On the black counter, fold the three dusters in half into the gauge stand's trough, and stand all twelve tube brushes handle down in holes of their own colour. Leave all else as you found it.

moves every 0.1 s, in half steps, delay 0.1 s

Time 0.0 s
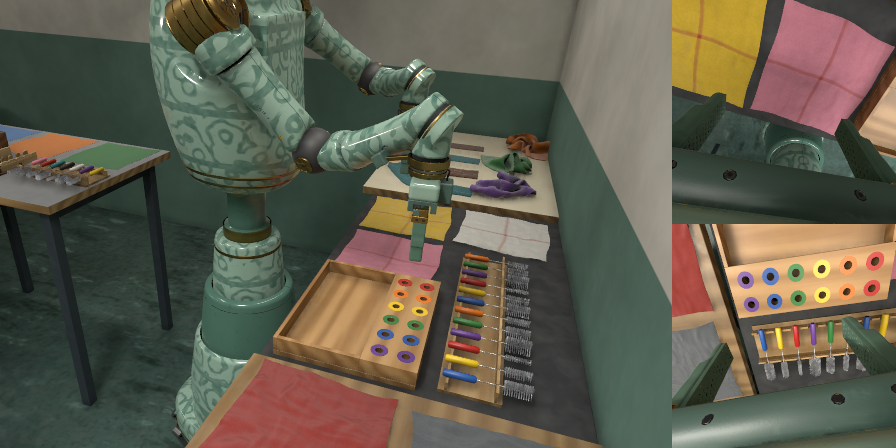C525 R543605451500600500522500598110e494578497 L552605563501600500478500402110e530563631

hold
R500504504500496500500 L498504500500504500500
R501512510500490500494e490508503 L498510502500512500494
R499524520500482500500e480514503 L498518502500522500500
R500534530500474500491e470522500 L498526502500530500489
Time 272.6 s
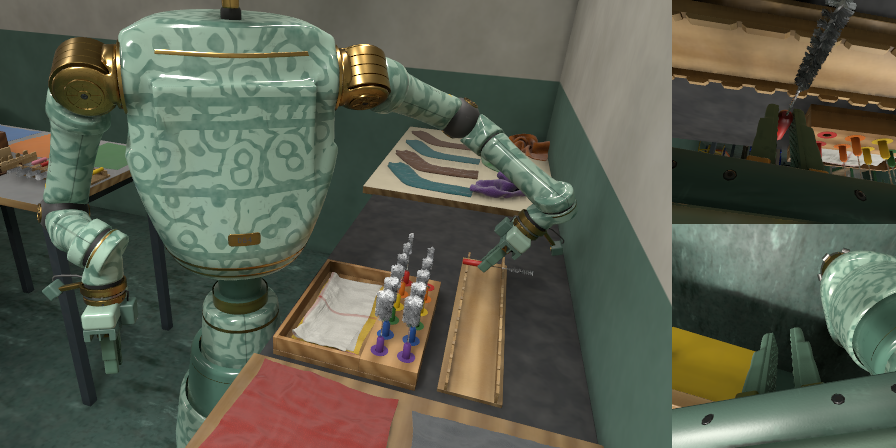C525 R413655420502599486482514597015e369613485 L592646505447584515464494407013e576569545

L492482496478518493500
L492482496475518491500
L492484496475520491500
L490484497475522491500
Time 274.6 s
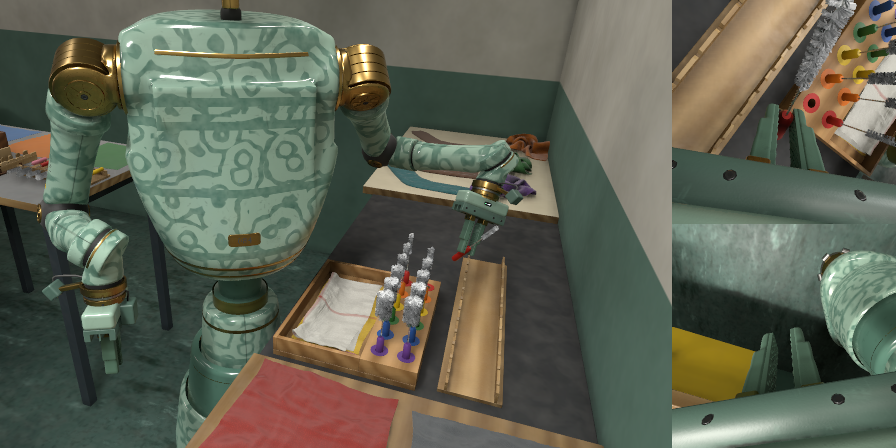C525 R413655420502599486482514597015e369613485 L579634499472586458407465490013e532594558

L476498493474522491500
L474498493474522491500
L474498493475520491500
L474498493475520491500
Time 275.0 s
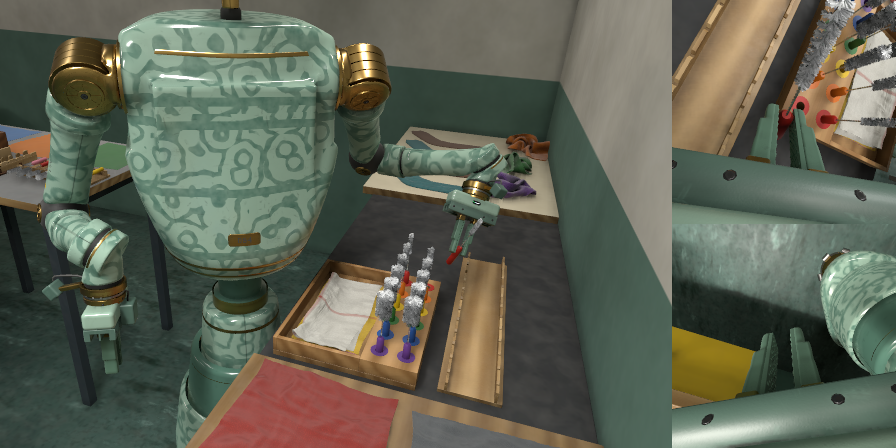C525 R413655420502599486482514597015e369613485 L574634497470579446405472511013e524599556

L474498493475520491500
L474498493477520491500
L474498493477518491500e475514483
L475500491480516493500
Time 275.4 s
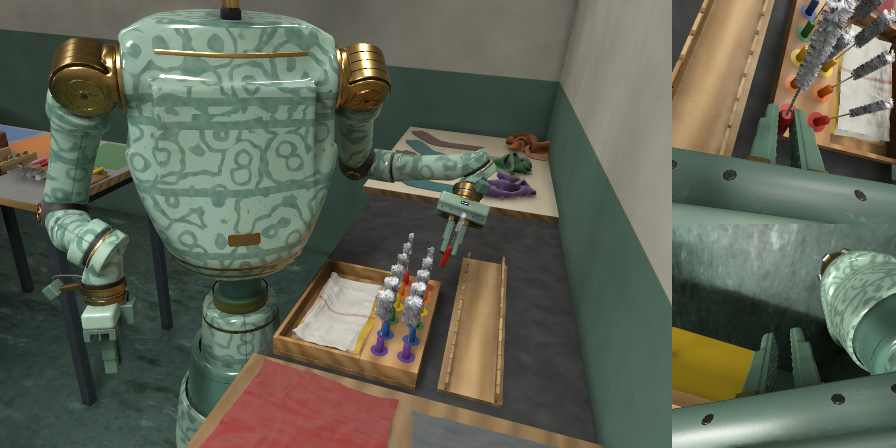C525 R413655420502599486482514597015e369613485 L568634496467571438406483530013e518601553

L477500491482516493500
L479500491484514495500
L482502493486512495500
L481504491488510497500
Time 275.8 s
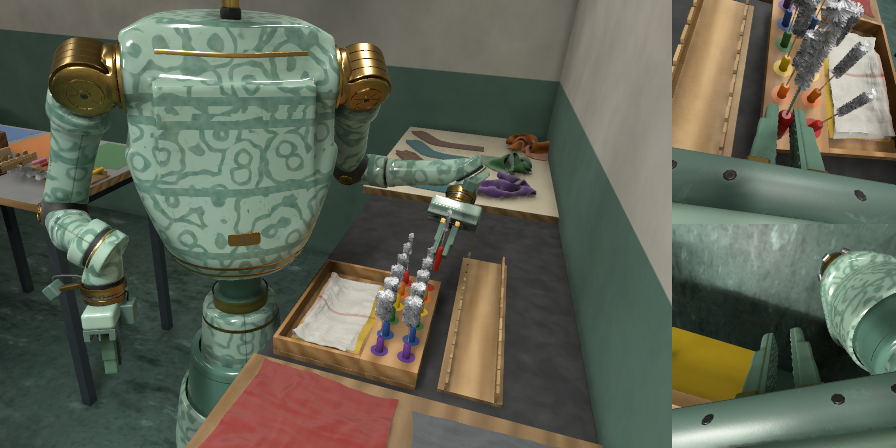C525 R413655420502599486482514597015e369613485 L563634494463564432410493542013e514604551

L485508491490508497500
L487516491492506496500
L489524491494506498500
L492522492
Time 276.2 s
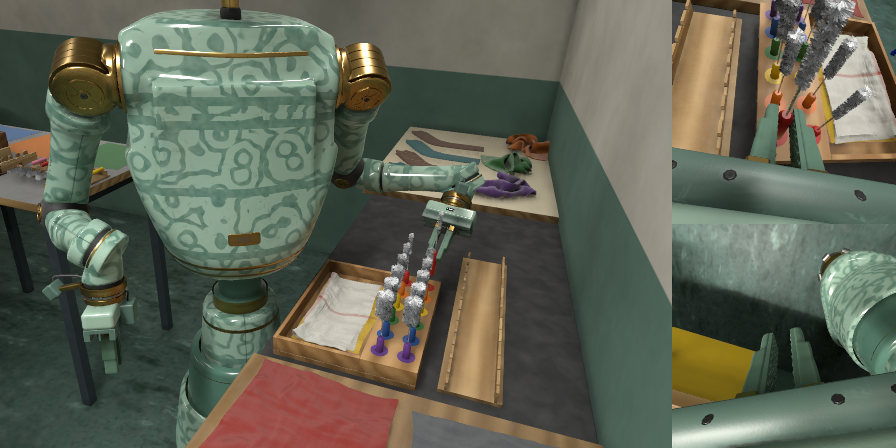C525 R413655420502599486482514597015e369613485 L560636492461559429412499548013e511606548

L496516494498502498500
hold
hold
L500500500
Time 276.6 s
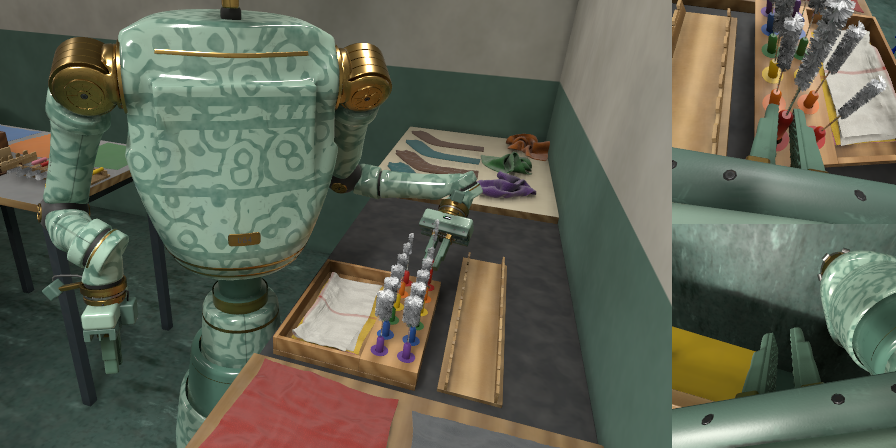C525 R413655420502599486482514597015e369613485 L559639491460558429413501550013e510607545

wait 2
L500502500
L500506500e499506490
L500510500
L500514500
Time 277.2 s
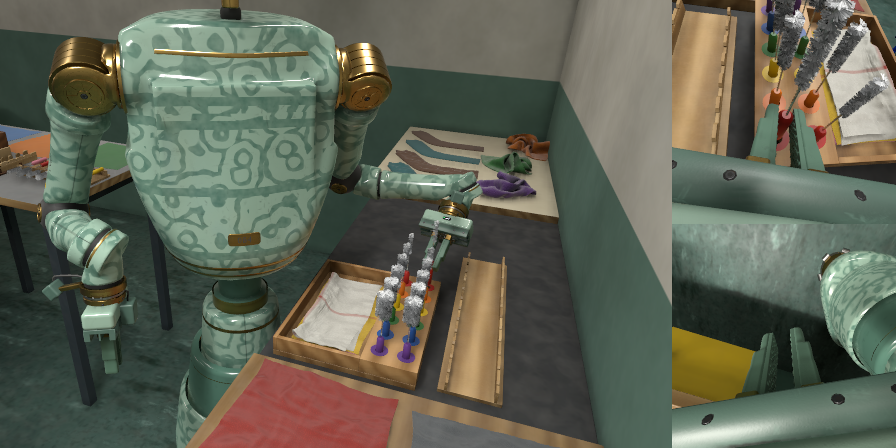C525 R413655420502599486482514597015e369613485 L559640491460558429413501550013e510608545

L500514500
L500516500
L500516500
R500500500 L500518500
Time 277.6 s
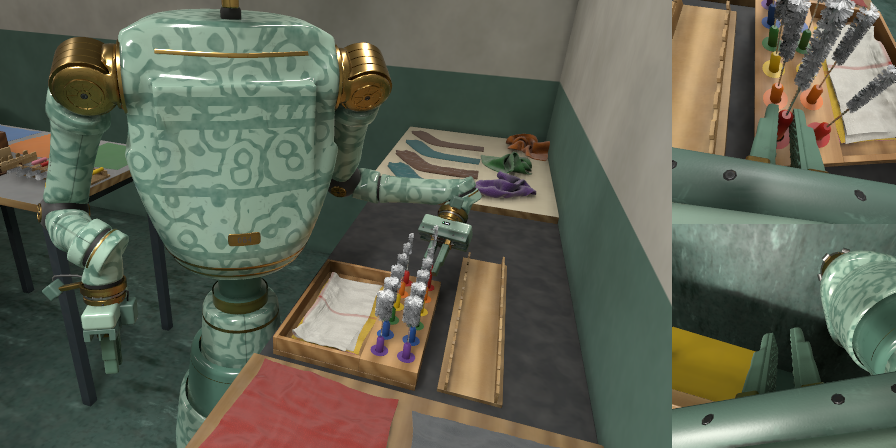C525 R413655420502599486482514597015e369613485 L559643491460558429413501550013e510609543

L500520500
L500520500
L500516500
L500512500
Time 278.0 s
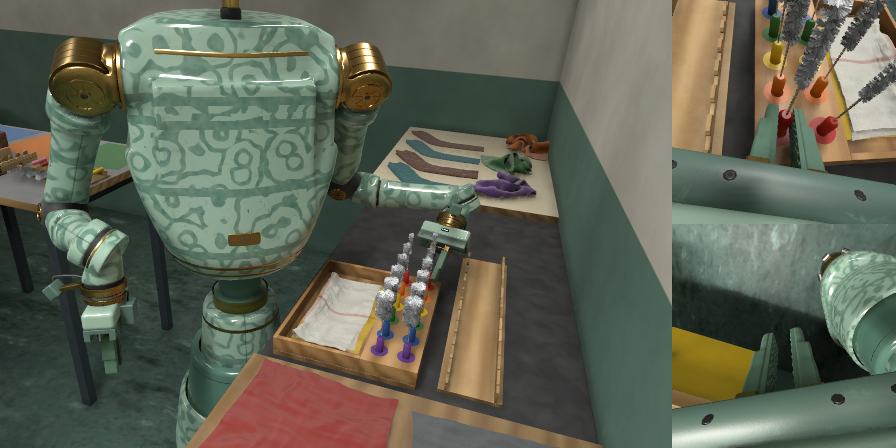C525 R413655420502599486482514597015e369613485 L559647490460558429413501550013e510610540

hold
hold
hold
L500500500500500500513
hold
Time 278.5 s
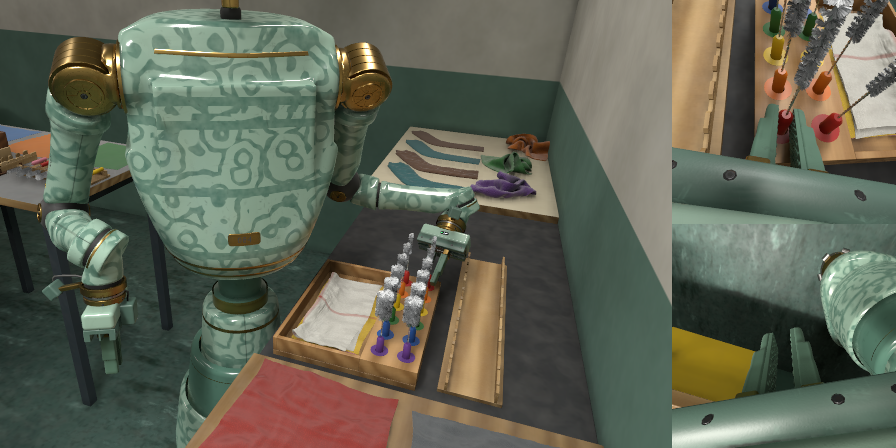C525 R413655420502599486482514597015e369613485 L559649490460558429413501550013e510611539

hold
hold
hold
hold
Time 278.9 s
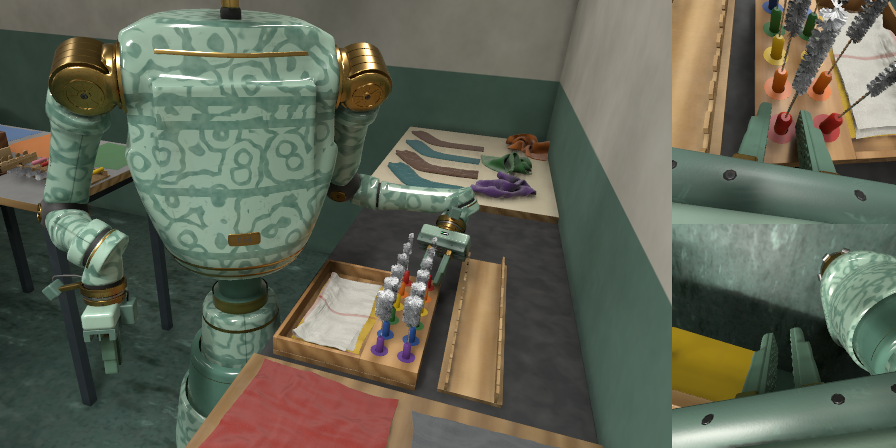C525 R413655420502599486482514597015e369613485 L559649490460558429413501550026e510611539

hold
hold
hold
R500500500500500500540 L502494506
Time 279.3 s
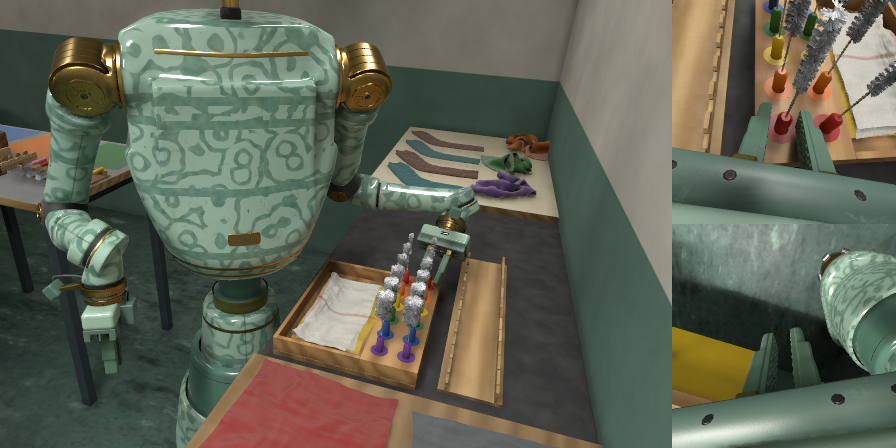C525 R413655420502599486482514597015e369613485 L559649490460558429413501550026e510611539

R500500500500500500540 L507486512
R500500500500500500540 L513480521e513492519
R500498500500500500540 L518476529500500500503e517488525
R500498500500500500540 L520472535e522480533
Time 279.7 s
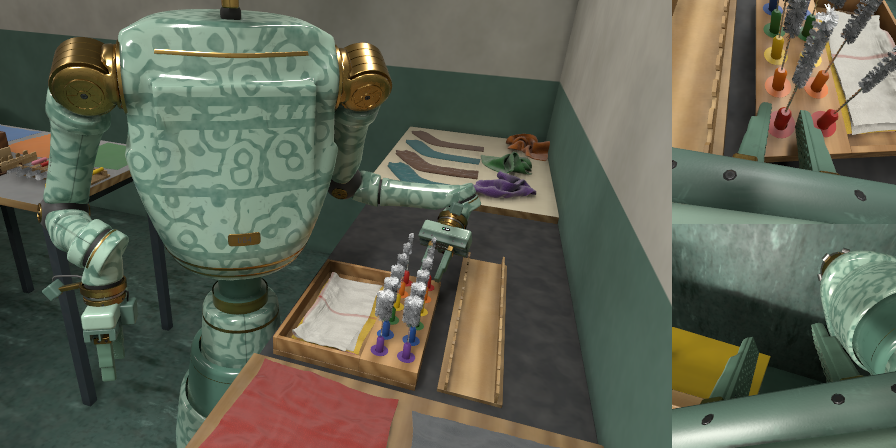C525 R413655420502599486482514597060e369613485 L560647493460558429413501550026e511610542

R500500500500500500520 L524470541500500500513e524474537
L531470548e530470540
L535468556500500500515
L535468558e537454552
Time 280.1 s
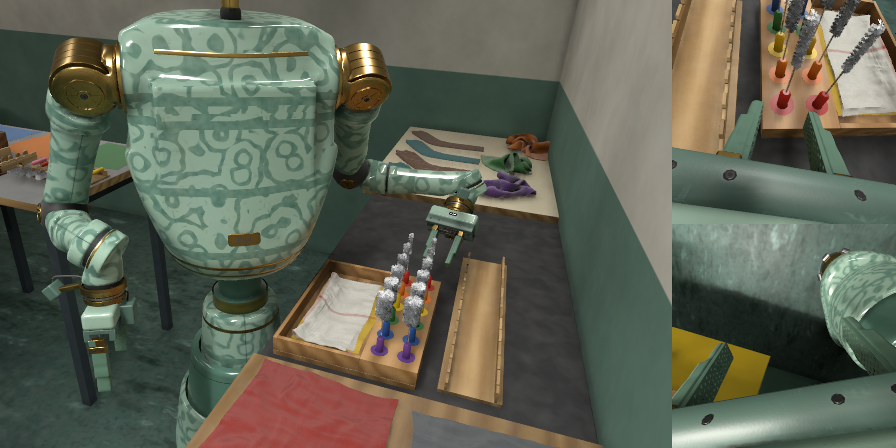C525 R413655420502599486482514597110e369613485 L566641502460558429413501550042e516604550

L535468560500500500522e535450550
L533470562
L531470560500500500521
L531472560
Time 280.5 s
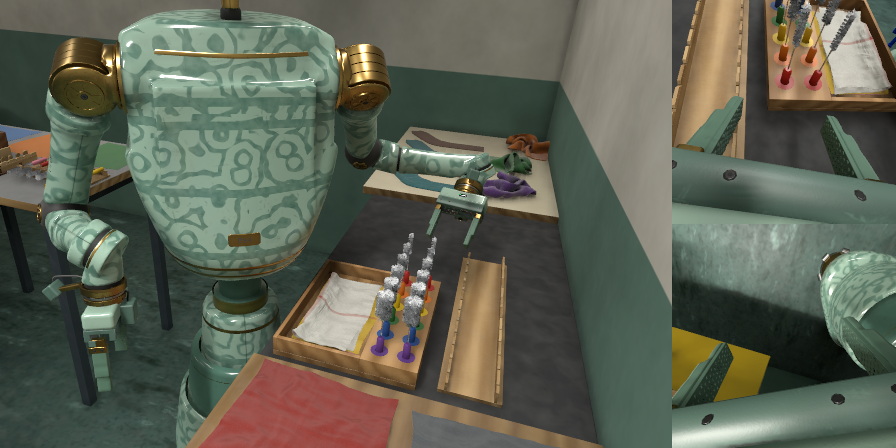C525 R413655420502599486482514597110e369613485 L572635513460558429413501550079e523594560

L529472561500500500510
L523478549
L514486533
L507494516
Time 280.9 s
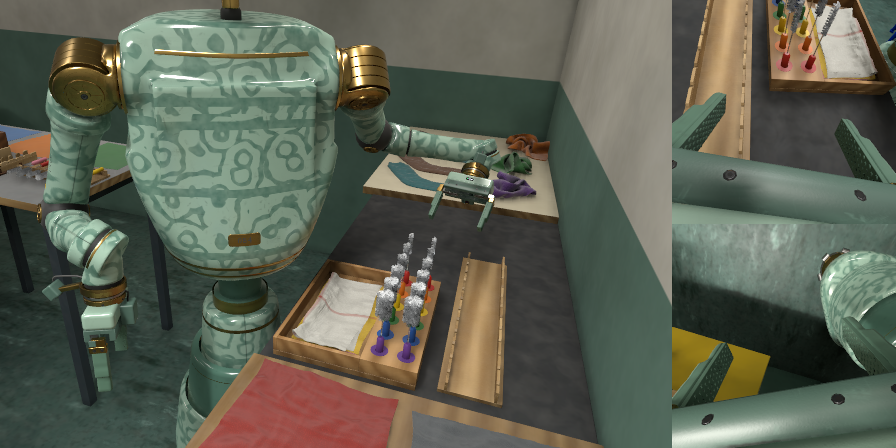C525 R413655420502599486482514597110e369613485 L579628527460558429413501550110e529586566

L502498504
hold
hold
hold
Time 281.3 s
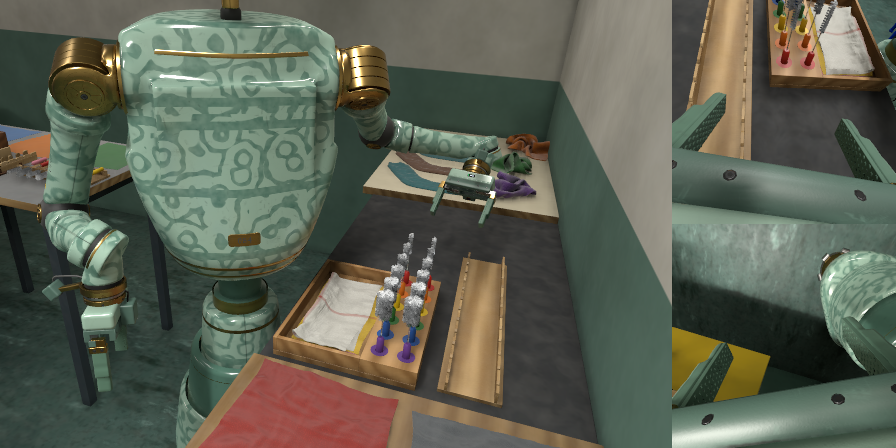C525 R413655420502599486482514597110e369613485 L580628529460558429413501550110e531584567

hold
hold
hold
hold
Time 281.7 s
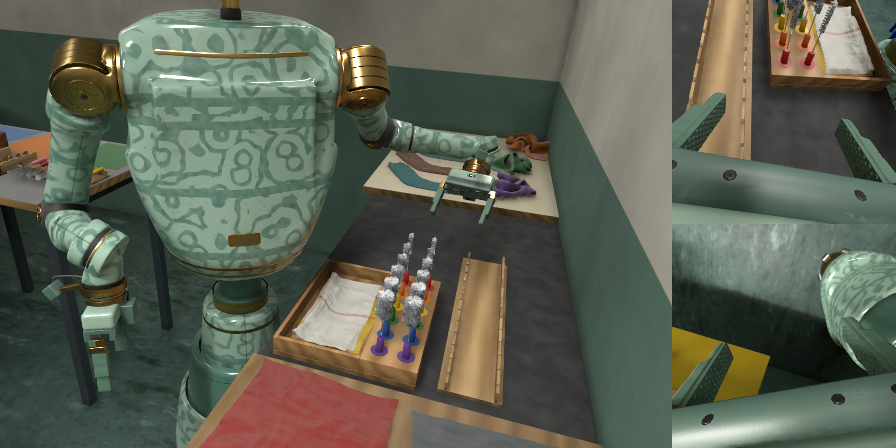C525 R413655420502599486482514597110e369613485 L580628529460558429413501550110e531584567

hold
hold
hold
hold
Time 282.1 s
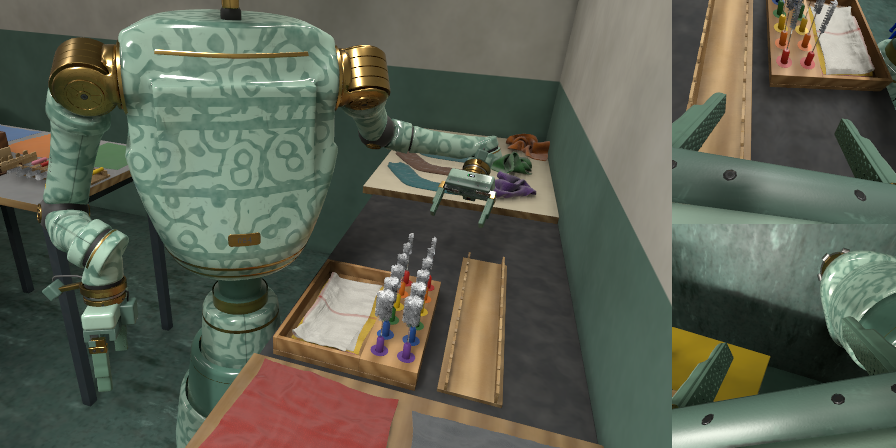C525 R413655420502599486482514597110e369613485 L580628529460558429413501550110e531584567

done
